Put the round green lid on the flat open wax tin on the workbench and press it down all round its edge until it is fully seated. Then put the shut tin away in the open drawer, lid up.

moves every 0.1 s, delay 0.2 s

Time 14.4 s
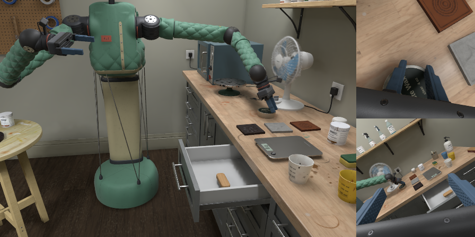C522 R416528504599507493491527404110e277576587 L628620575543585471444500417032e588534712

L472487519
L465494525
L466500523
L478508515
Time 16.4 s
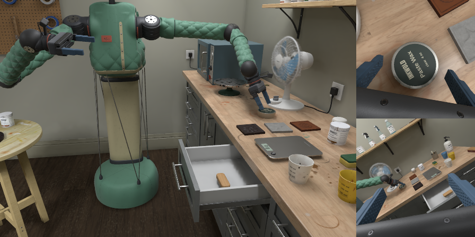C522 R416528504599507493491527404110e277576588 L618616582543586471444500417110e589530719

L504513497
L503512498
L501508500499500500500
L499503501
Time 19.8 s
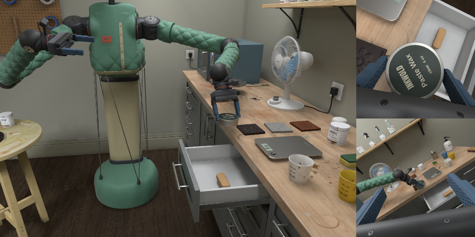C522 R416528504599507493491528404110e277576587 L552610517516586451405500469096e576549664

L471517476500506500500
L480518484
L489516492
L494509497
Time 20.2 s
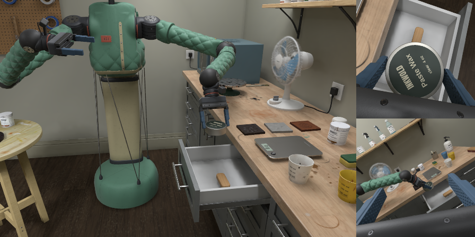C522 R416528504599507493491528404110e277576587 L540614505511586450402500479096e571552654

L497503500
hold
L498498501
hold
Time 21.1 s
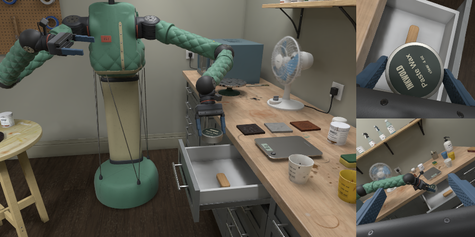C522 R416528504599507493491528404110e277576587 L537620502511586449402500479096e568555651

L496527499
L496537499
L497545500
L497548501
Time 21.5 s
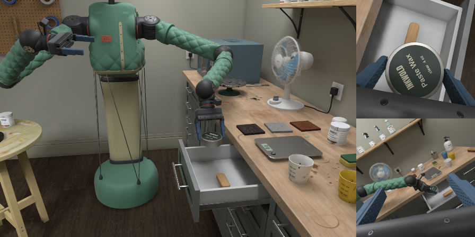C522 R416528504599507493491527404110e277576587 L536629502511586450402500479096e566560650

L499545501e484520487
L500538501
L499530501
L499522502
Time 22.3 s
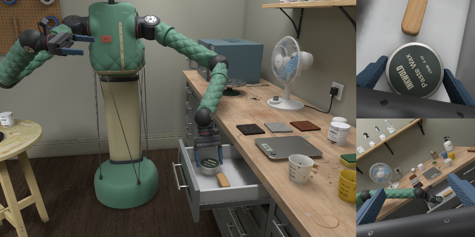C522 R416528504599507493491528404110e277576587 L536659502511586449402500479096e559571647

L499502502
hold
hold
hold
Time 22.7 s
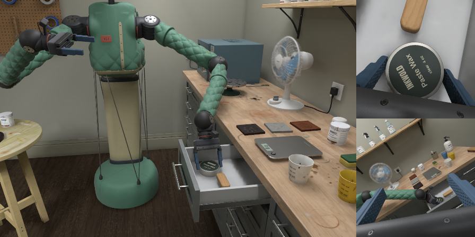C522 R416528504599507493491527404110e277576587 L536661502511586449402500479096e559572647

L499497501
hold
hold
hold
L499498501500500500511
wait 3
L499495501
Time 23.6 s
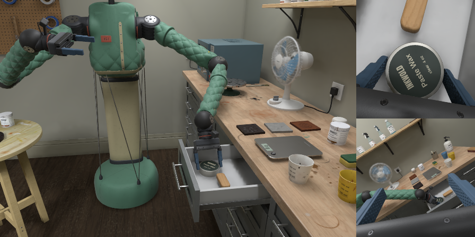C522 R416528504599507493491527404110e277576587 L536661502511586449402500479106e559572647

L499487501
L499475501
L499462501
L499450501
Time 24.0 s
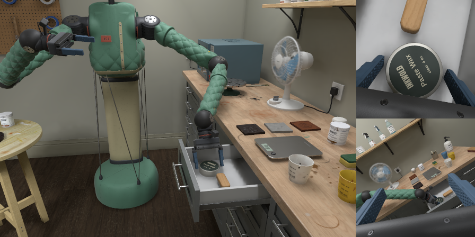C522 R416528504599507493491528404110e277576587 L536659502511586449402500479107e559571647

L499444501
L498444505500500500503
L496447511
L496451516
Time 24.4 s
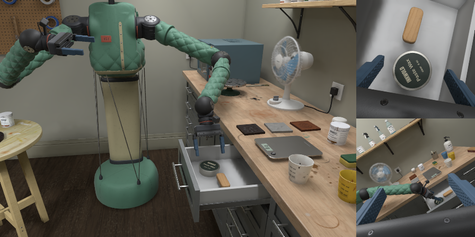C522 R416528504599507493491527404110e277576587 L536641502511585449402500479107e564564649

L495458519
L495468518
L496479514
L497487508
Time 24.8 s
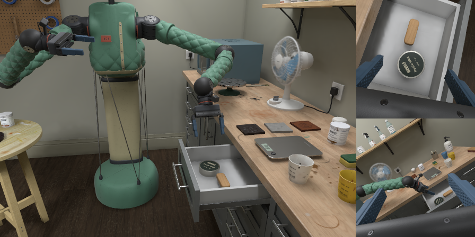C522 R416528504599507493491527404110e277576587 L534620509511585449402500479110e571555657

hold
hold
L498499501
hold
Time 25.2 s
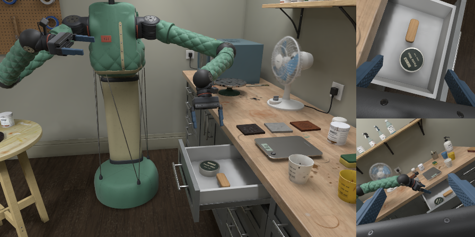C522 R416528504599507493491527404110e277576587 L534615511511585449402500479110e572554658

hold
hold
L499498501
hold
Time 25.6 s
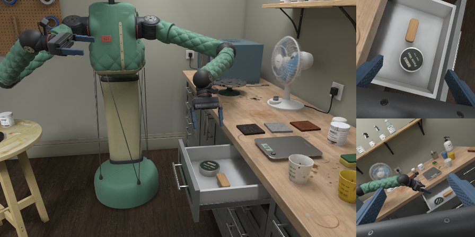C522 R416528504599507493491528404110e277576587 L534615511511586449402500479110e572554658

hold
hold
hold
hold
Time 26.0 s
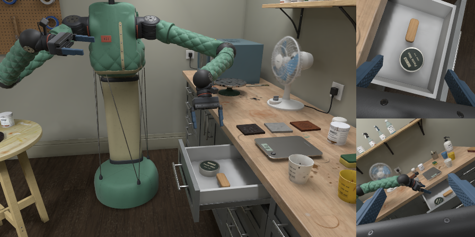C522 R416528504599507493491528404110e277576587 L534615511511586449402500479110e572554658

done
